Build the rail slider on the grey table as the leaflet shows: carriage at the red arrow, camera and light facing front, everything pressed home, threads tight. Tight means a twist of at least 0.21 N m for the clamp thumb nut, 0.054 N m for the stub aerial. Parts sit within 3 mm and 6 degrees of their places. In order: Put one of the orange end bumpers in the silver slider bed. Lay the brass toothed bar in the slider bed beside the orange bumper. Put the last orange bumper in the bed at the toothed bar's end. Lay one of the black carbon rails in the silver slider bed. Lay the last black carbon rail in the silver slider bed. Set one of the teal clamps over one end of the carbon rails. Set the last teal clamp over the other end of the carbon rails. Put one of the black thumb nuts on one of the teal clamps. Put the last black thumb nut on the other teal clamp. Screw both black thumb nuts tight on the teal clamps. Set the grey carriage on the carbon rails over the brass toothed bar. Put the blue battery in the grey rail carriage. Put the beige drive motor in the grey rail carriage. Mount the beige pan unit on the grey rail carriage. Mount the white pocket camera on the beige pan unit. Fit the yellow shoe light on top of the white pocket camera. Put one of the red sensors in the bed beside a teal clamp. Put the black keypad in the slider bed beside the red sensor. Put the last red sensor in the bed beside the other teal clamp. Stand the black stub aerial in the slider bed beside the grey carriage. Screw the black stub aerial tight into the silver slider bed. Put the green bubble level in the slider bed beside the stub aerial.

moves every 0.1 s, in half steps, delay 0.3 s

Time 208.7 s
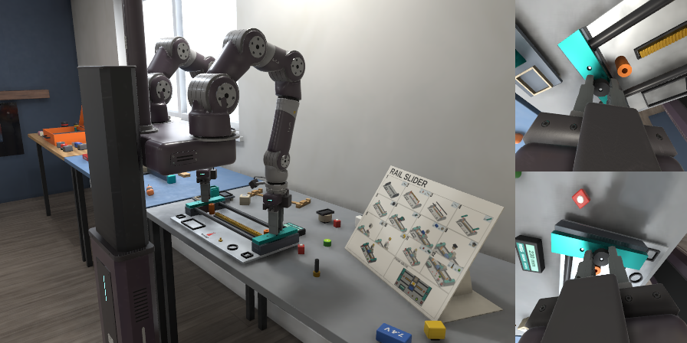C513 R517622553499600500452500412025e525495559 L452623638500600499490499400025e455496643

R498498500498524500500 L498498500500524500500
R498498500498524500500 L498498500500522500500
R498498500500524500500 L498498500500522500500
R498498500500522500500 L498498500500524500500
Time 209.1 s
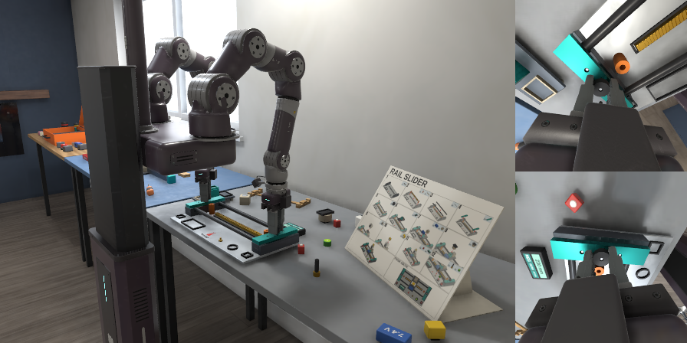C513 R517622553499600500441499419025e525495559 L452623638499600500477499403025e455496643

R498498500500522500500 L498498500500524500500
R498498500500524500500 L498498500500522500500
R498498500500524500500 L498498500500524500500
R498498500500524500500 L498498500500524500500
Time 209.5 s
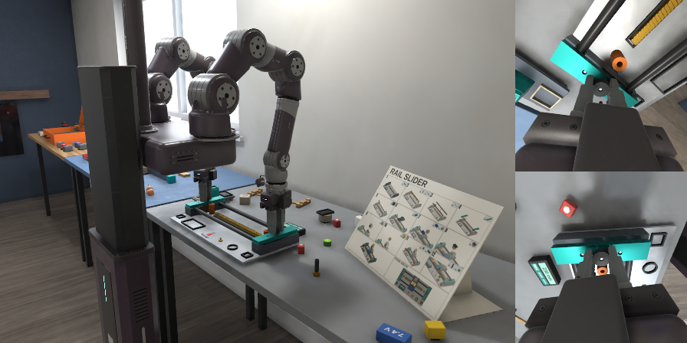C513 R517622553499600500427499431025e525495560 L452623638499600500459499409025e455496643

R498498500500524500500 L498498500500524500500
R498498500500524500500 L500498500500524500500
R500498500500524500500 L500498500500524500500
R498498500500494500500 L498498500500494500500
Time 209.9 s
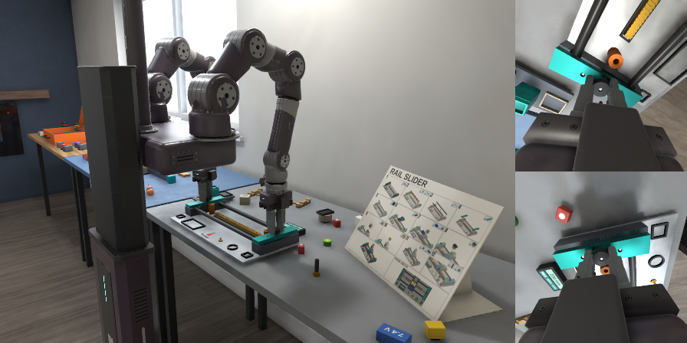C513 R517622553499600500417499444025e525495560 L452623638499600499445499416025e455496643

hold
hold
hold
hold
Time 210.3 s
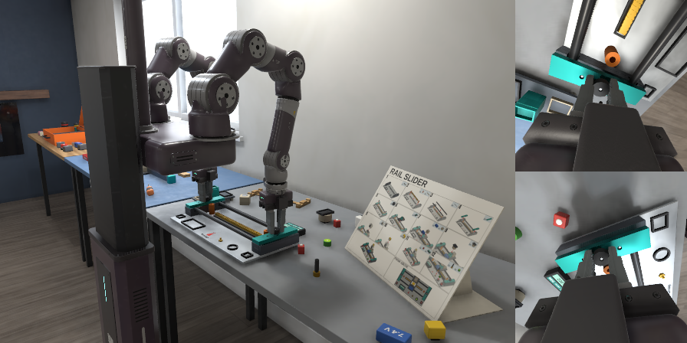C513 R517622553499600500413499451025e525495560 L452623638499600499439499421025e455496643

L498498500500526500500
L498498500500552500500
L498498500500566500500
R498498500500500500500 L498498500500500500500
hold
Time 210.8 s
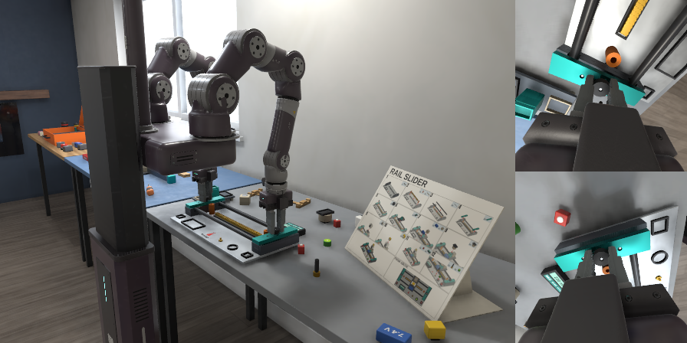C513 R517622553499600500415499448025e525495560 L452623638499600499432499426025e455496643

hold
hold
hold
R498498500500500500518 L498498500500498500518
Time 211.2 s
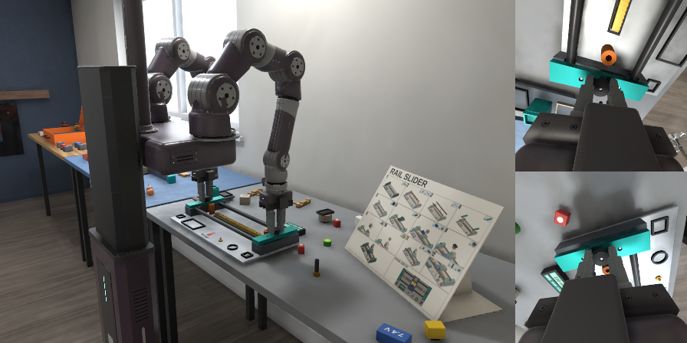C513 R517622553499600500415499448025e525495560 L452623638499600499428499431025e455496643

hold
hold
hold
hold
hold
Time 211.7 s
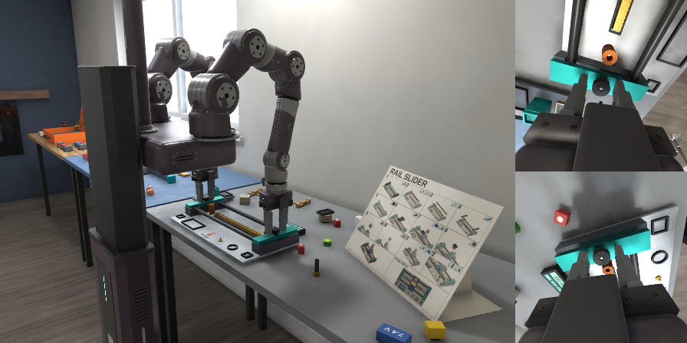C513 R517622553499600500415499448043e525495560 L452623639499600499428499430043e455496643

hold
R500494498 L500494498
R500470498 L500468498
R499440496500496500500 L499440504500494500509
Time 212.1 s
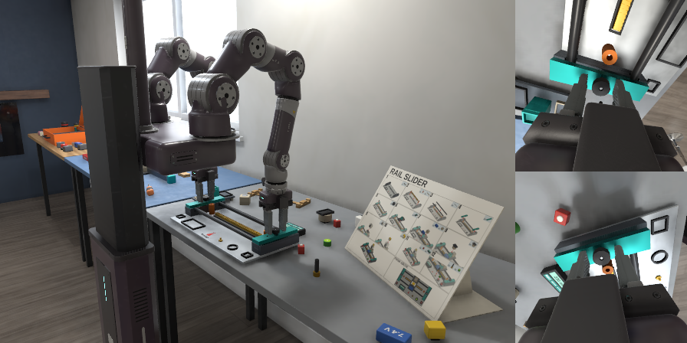C513 R516622553499600500415499448043e525495560 L452623639499600499428499430043e455496643

R508412487500476500500 L501436536500468500500
R519396475500456500500 L504448574500442500500
R531392463500458500500 L508470604500438498500
R540398456498472500500 L510486616502444498500
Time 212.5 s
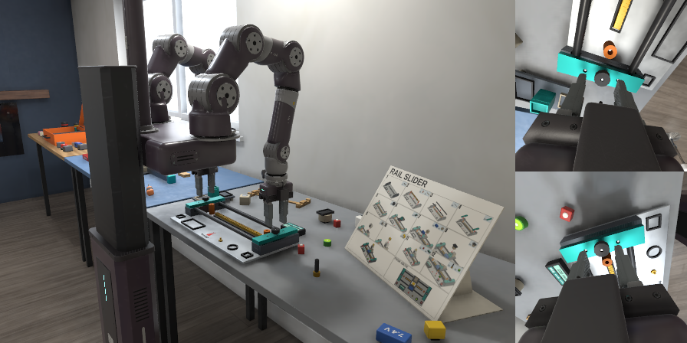C513 R517614553499600500416499445043e524489558 L452615640499600499432499427052e454490642

R539416458e489420437 L506496588500446500500e489504526
R533432463498500500500 L501500554500444502500
R534440465498506500500 L501500538502444500500
R528448468498498500500 L502500528502450500500
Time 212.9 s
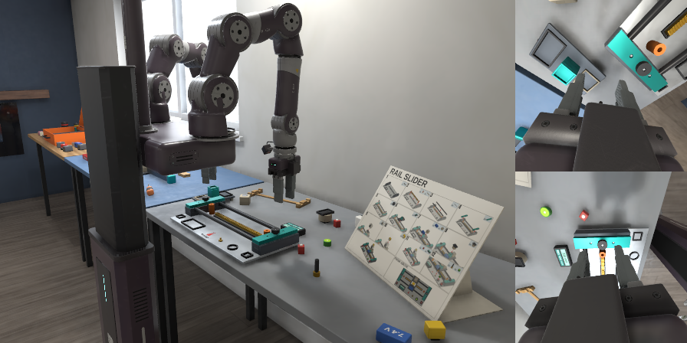C513 R525590545499600501433500426043e521462541 L454610663500600499474499403052e446484648

R523458475498482500500 L501498522502456500500
R519464479500472500500 L500500518502460500500
R518466481500470500500 L500500516500462500500
R518466481500470500500 L500500516500462500500
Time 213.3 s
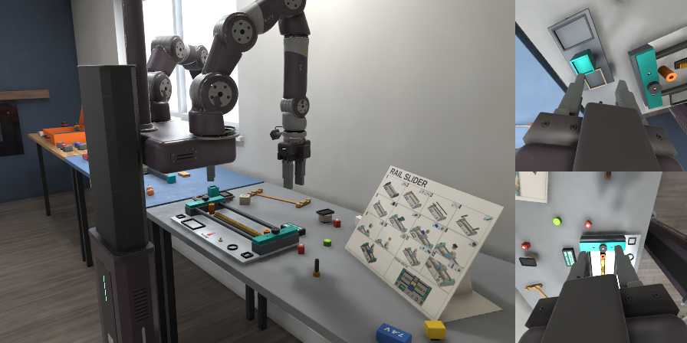C513 R530580539500600500434500425043e522454536 L455610670500600500508500400052e445486650

R525456474500454500500 L499502522500458500500
R535438463500430500500e454466456 L500506528502452500500
R544424452500416500500e441464450 L501506524502462500500
R547416447498412500500
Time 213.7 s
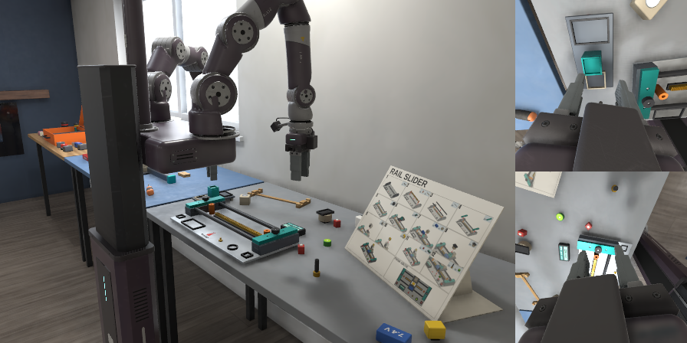C513 R534573535500600500453500412043e520448531 L455611674500600499537500407052e445487652

R546424449498426500500
R540442456498448500500 L500498498500500500500
R526466470498470500500
R512486486
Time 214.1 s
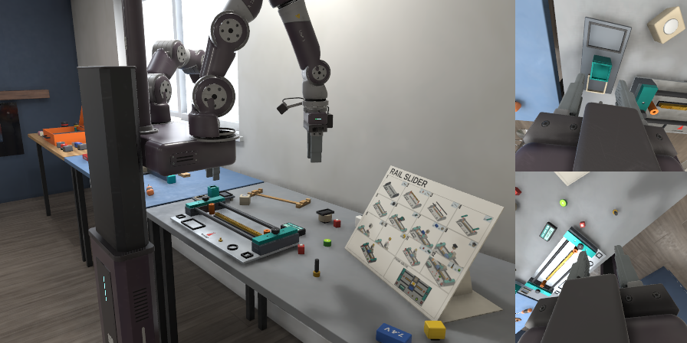C513 R544557526500600501512501401043e508440521 L455612678500600500556500417052e445490653

hold
hold
hold
hold
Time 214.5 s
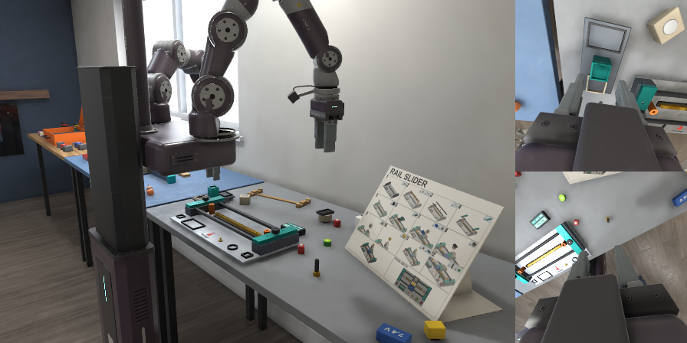C513 R549551521500600501530501405043e505438518 L455612678500600500556500417052e445490653

L498530500
L498562500
L498570500
L498558500
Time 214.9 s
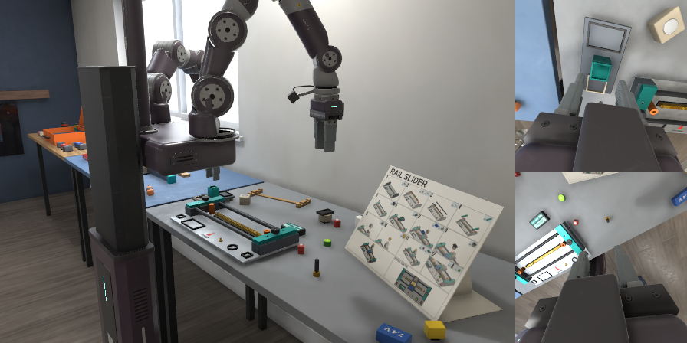C513 R549551521500600500530500405043e505438518 L455614678500600500556500417052e445492654

L498532498
hold
L500498498
L500498498500500498460
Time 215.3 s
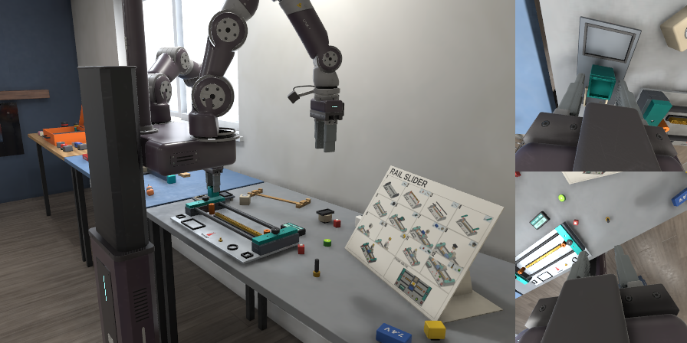C513 R549551521500600500530500405043e505438518 L455627678500600499556500417052e446503656

L500498500500500498460
L498498500500500500462
hold
hold
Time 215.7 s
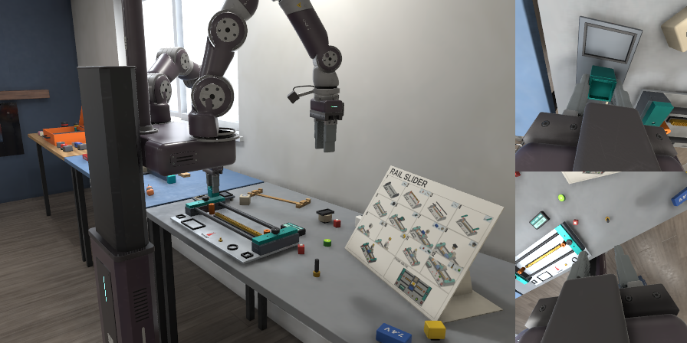C513 R549551521500600500530500405043e505438518 L455626678500600499556499417038e446503656

hold
L502468498502508500500
L507436493502518500500
L528412480500540500500
L551406463500562500500
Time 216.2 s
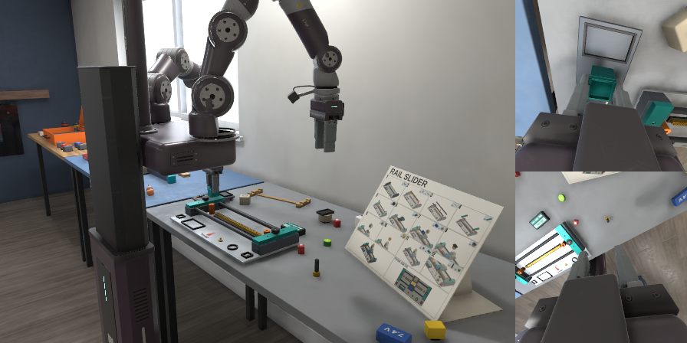C513 R549551521500600500530500405043e505438518 L455626678500600499555499416038e446501656

R499500494 L574424449500578500500
L587452442500588500500
L591474439500594500500
L585486440500594500500
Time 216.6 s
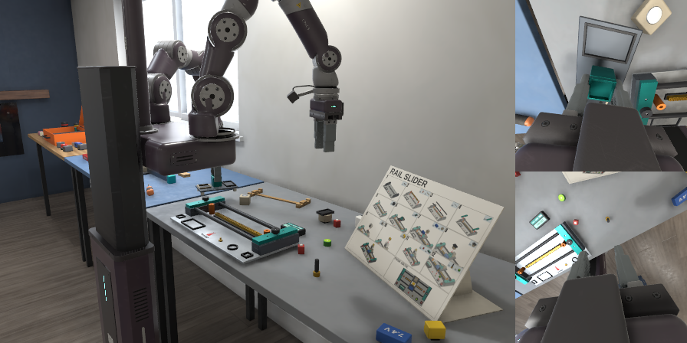C513 R548551521500600500530500405043e505438518 L461611674500600500530500405038e449488651

L576492439500594500500
L568494436500594498500
L557494430500594498500
L546494423500594500500
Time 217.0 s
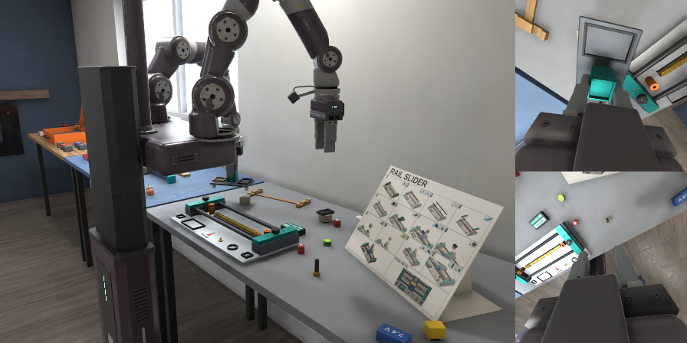C513 R549551521500600500530500405043e505438518 L479605662500600500464500407038e460483640

L535494414500594500500
L522494410500594498500
L505496406500594498500
L490496400500592500500
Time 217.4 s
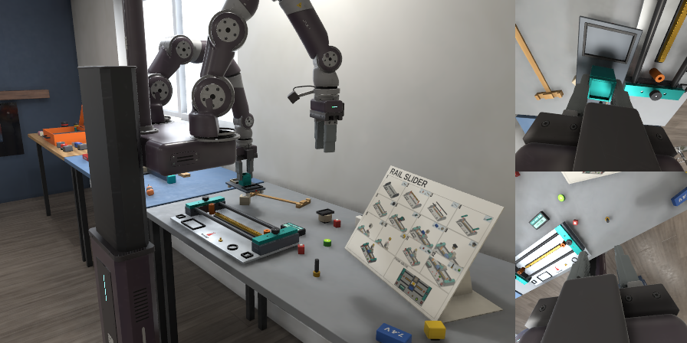C513 R549551521500600500530500405043e505438518 L491605647500600500412500453038e469483630

L479496394500590500500
L470498387498586500500
L466506384498576502500
L464516388500564502500
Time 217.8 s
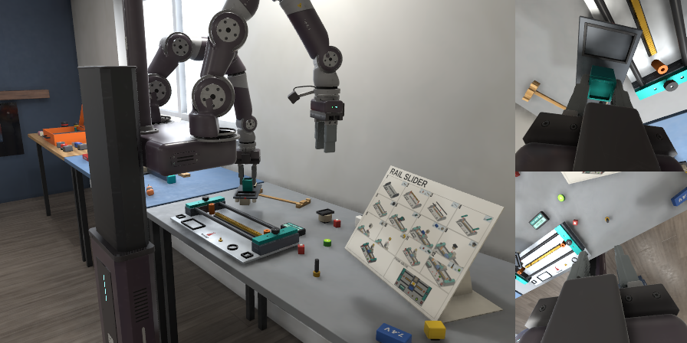C513 R549551521500600500530500405043e505438518 L494605627501600501402500520038e474480618

Re504500499 L470526413500548500500e505526433
Re502498502 L480532442500532500500e493536452
L488522471500516500500e495526476
Le497510492
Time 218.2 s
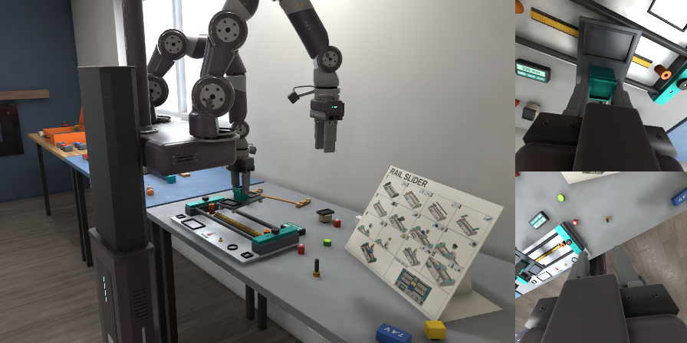C513 R549551521500600500530500405043e505438518 L486608601500600500431500572038e477482598

hold
hold
hold
hold
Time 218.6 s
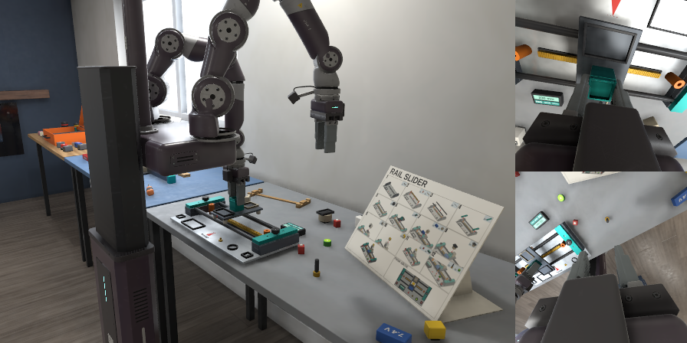C513 R549551521500600500530500405043e505438518 L485612596500600500439500579038e476485595

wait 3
L496498501
L494502503
L495504505
L496504503
L498504500
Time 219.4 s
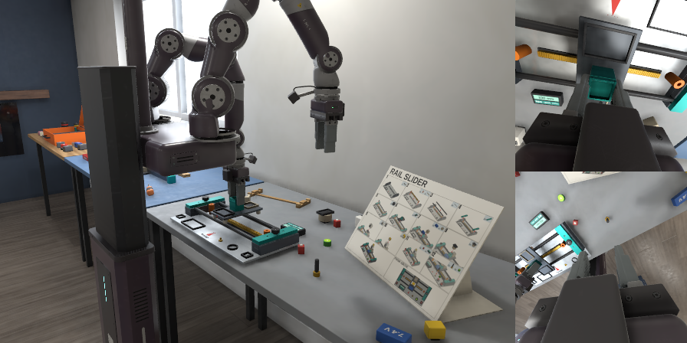C513 R549551521500600500530500405043e505438518 L485612596500600500439500579038e476485595

L498502500
L498502500
L496502501500500500500
L496502501
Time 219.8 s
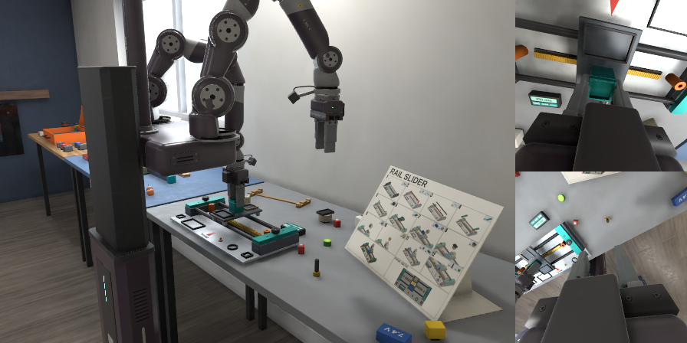C513 R549551521500600500530500405043e505438518 L484614596500600500439500579038e476488596

L498502500
Re500500502 L498504500e496510501
L496506501e496512501
L496506501e496512501
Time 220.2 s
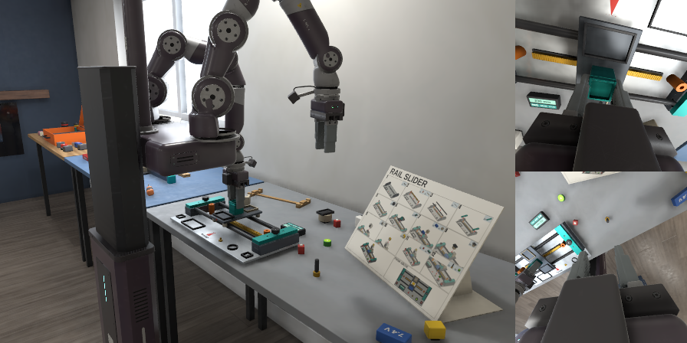C513 R549551521500600500530500405043e505438518 L484616597500600500439500579038e477489596

Re494502499 L498504498e496510501
L498502498e498508500
Re500498500 L498500500e500506500
Re502498500 L498502500e500506502
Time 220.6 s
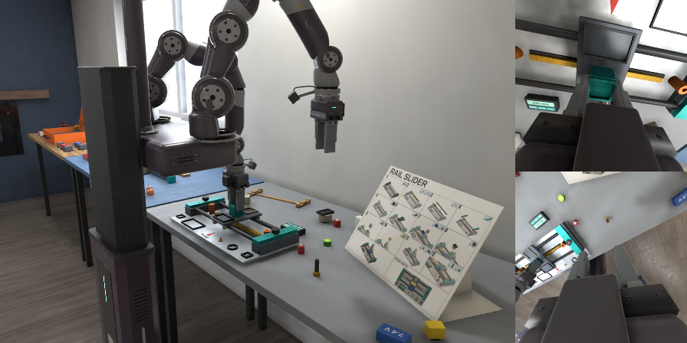C513 R549551521500600500530500405043e505439518 L484618597500600500439500579038e476491596

Le500506502
hold
hold
L496500501500500498518
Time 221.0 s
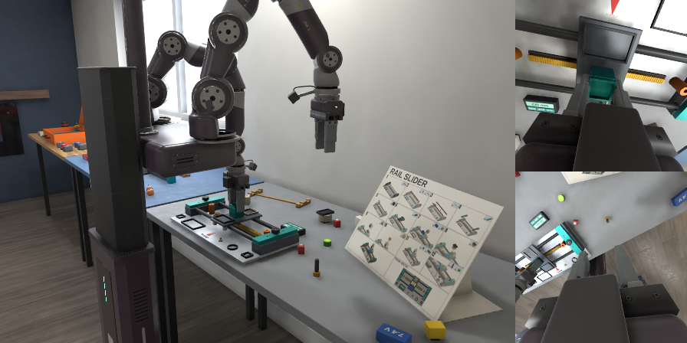C513 R549551521500600500530500405043e505439518 L484619596499600500439500579038e476492596

L496502501
L496498501
hold
hold
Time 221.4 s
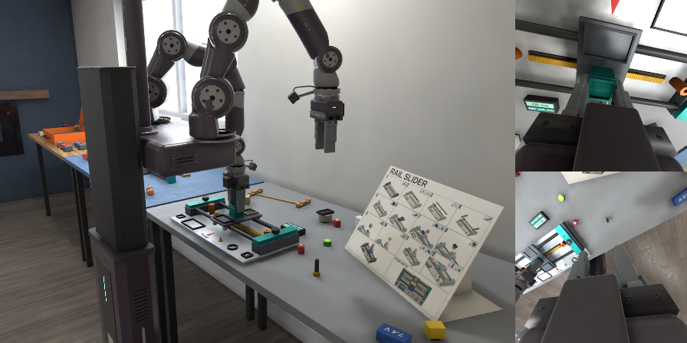C513 R549551521500600500530500405043e505439518 L484619596500600500439500579056e476492596

hold
hold
hold
hold
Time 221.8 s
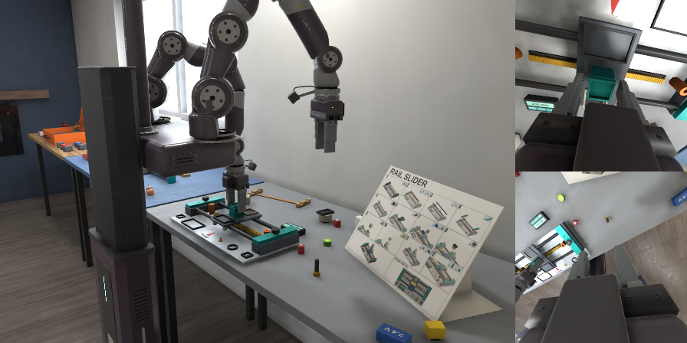C513 R549551521500600500530500405043e505439518 L484619596500600500439500579056e476492596

hold
hold
L498498502
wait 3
R505516477500496500500e502500500 L496470499e500470500
R513536450500494500535e542518480 L497436505500496500500e497438505
R522556424500492500500 L502414526500474500500
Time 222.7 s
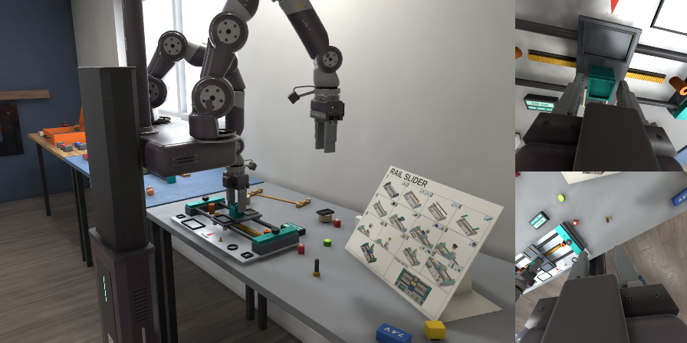C513 R549551521500600500530500405043e505439518 L484618597500600500439500579056e477492596

R526570412498488498500 L505410552500450500500
R525568416498486498500e543528472 L505426566498436502500e523426561
R520558427498486498500e554544452 L506446572498432502500
R519554435498488498500e531522474 L500458575498430502500e536456572
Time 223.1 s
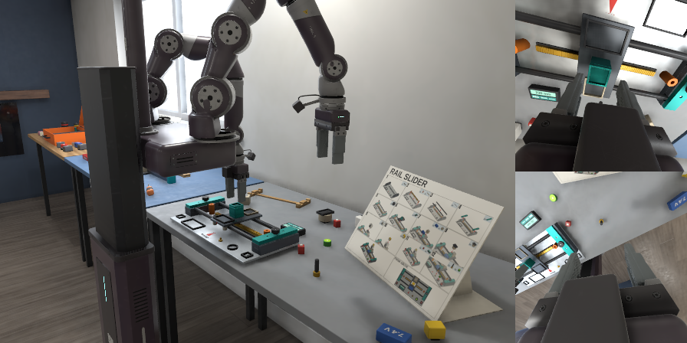C513 R552558512499600501534501406078e513442514 L484607599501600500433500574056e475480598

R517544445498490498500e515524480 L500472561500442500500e524468557
R512536454498490498500 L494488543502456500500
R510530456500490498500 L495488535502460498500
R508530456500492498500 L494486533500460500500
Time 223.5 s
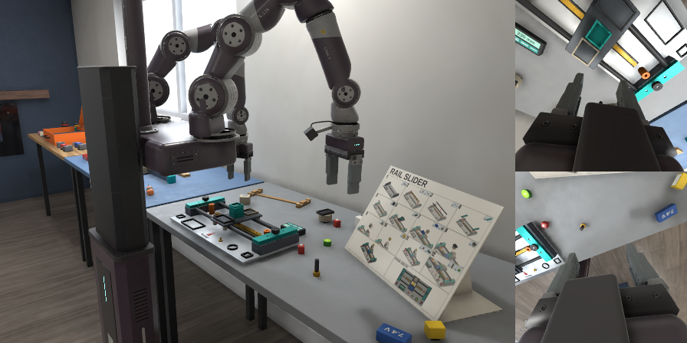C513 R557573494500600500544500410078e525455502 L487593615499600499405500531056e478466613

R513540448498490500500 L496482541500450500500
R522558428498482500500 L496474559500430500500
R528572411498478498500 L490466572500414502500
R527578405498478498500 L482460573500406502500
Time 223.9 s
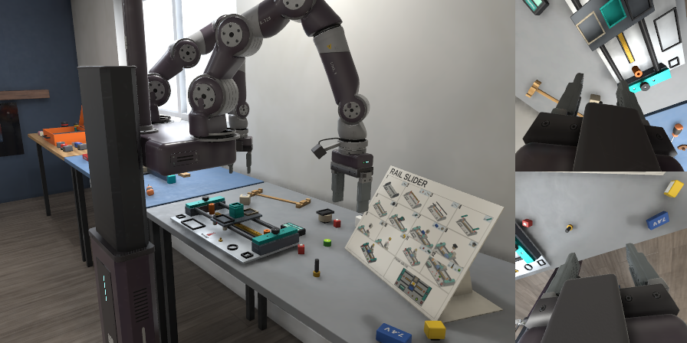C513 R559580486500600501549501413078e528460497 L487591622500600499400500505056e476464617

R525578404498480498500 L475458566500406500500
R525576404498480498500 L466456561502406500500
R527576403497482496500 L457454556502406500500
R527580405497484496500 L450452547500406502500
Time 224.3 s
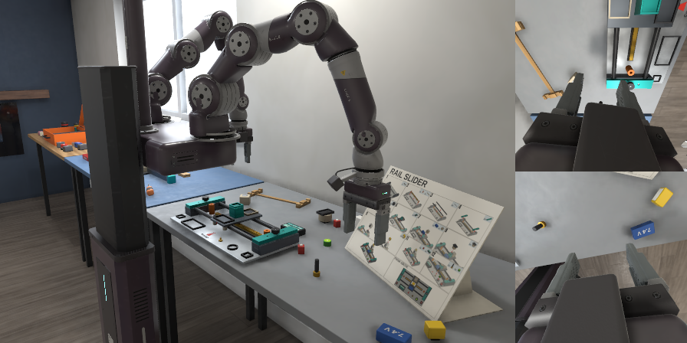C513 R565595469499600501561501421078e535476484 L486584635500600499415500447056e468460625

R525576416498488498500 L443452540498406502500
R519564435496492499500 L434452533500406500500
R510544458 L427450528500406500500
R503520481497498496500 L419448525498408502500
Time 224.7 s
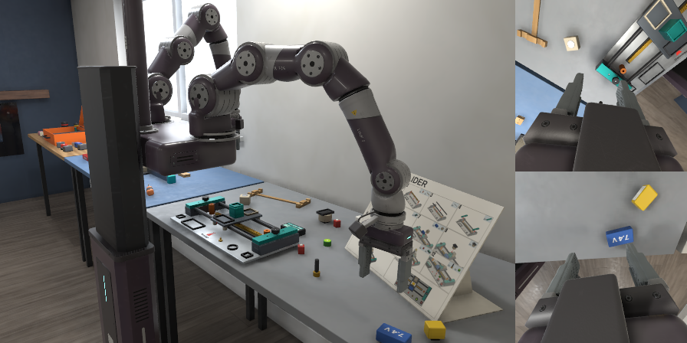C513 R571612449499600501571501430078e538497471 L478574647501600500469500405056e457453628

L410446524498408502500
Re509490493 L403442526500410502500e426470464
L405446525500422502500
L418460519500444502500
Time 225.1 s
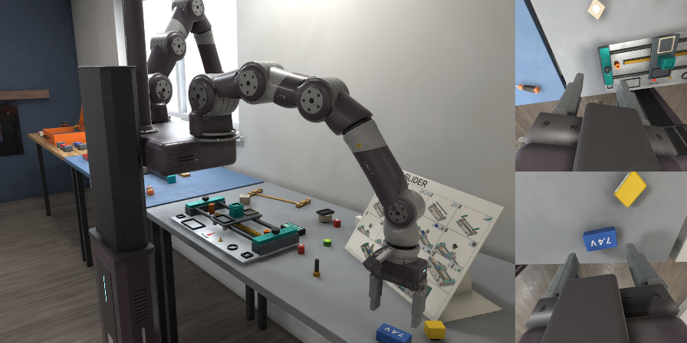C513 R574623439499600501574501433078e538512467 L463564653501600500537500407056e443445627

L443476514500468502500
L471492508498486502500
hold
hold
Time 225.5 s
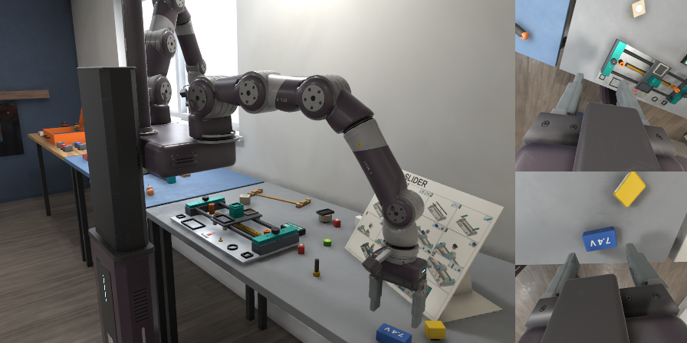C513 R574623439500600500574500433078e539511466 L443553659501600501583499444056e428439620

hold
hold
hold
R496496503
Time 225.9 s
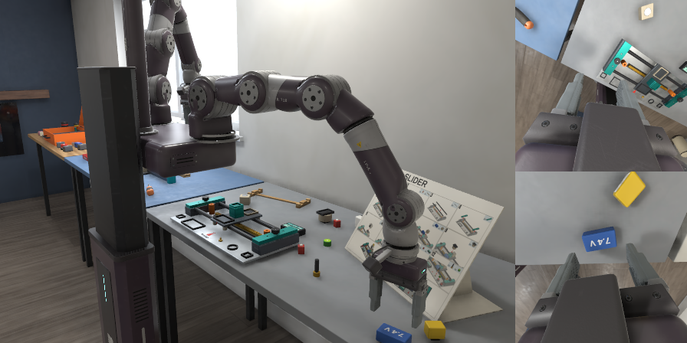C513 R574623439500600500574500433078e539511466 L441552659500600500585500447056e428439620

hold
hold
hold
R501528504
